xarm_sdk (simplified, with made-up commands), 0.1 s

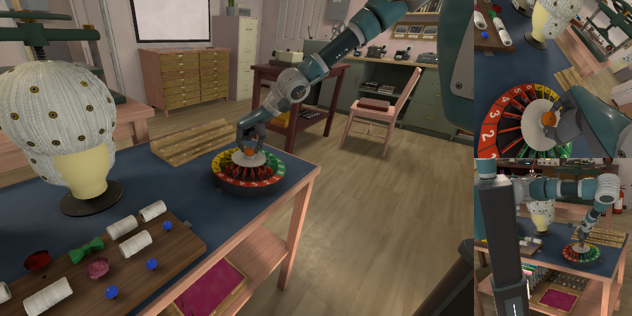R 170 -505 94, 0 0 -100, 96 -27 0, 15, tips 14 24 124, 15 62 126, 7 44 68, -9 40 61, -21 39 55. Base. Camera 272 102 414, -10 -86 -50, -100 9 4
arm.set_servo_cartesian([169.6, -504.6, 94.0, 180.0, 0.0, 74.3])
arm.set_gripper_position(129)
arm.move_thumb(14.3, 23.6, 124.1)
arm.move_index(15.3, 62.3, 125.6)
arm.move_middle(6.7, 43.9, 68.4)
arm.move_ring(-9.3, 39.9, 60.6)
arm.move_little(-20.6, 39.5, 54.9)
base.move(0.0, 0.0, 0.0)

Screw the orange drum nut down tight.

arm.set_servo_cartesian([169.1, -503.7, 93.9, 179.9, -0.1, 58.8])
arm.set_gripper_position(3)
arm.move_thumb(17.3, 34.6, 122.1)
arm.move_index(17.3, 48.3, 121.6)
arm.move_middle(6.7, 43.9, 66.2)
arm.move_ring(-10.3, 39.9, 57.6)
arm.move_little(-20.5, 39.5, 53.5)
base.move(-0.1, 0.1, 0.0)
